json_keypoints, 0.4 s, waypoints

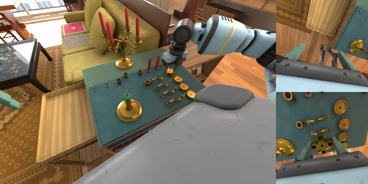R 459 -407 147, 1 0 -100, -12 -99 0, 66. L 473 224 305, 0 0 -100, 0 -100 0, 110. Base. Head -32 54. Camera 197 -39 533, 50 -31 -81, -53 -85 0
{"right": {"points": [458.4, -407.4, 267.0, 464.1, -364.8, 147.1, 454.0, -450.0, 147.0]}, "left": {"points": [473.6, 224.7, 425.5, 473.3, 159.4, 305.6, 473.5, 289.4, 305.4]}, "base": [0.0, 0.0, 0.000], "head": [-0.560, 0.941]}

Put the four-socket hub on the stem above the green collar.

{"right": {"points": [447.0, -255.1, 327.0, 451.6, -217.7, 207.0, 443.4, -292.6, 207.0]}, "left": {"points": [473.5, 224.6, 425.6, 473.3, 159.3, 305.8, 473.5, 289.3, 305.4]}}
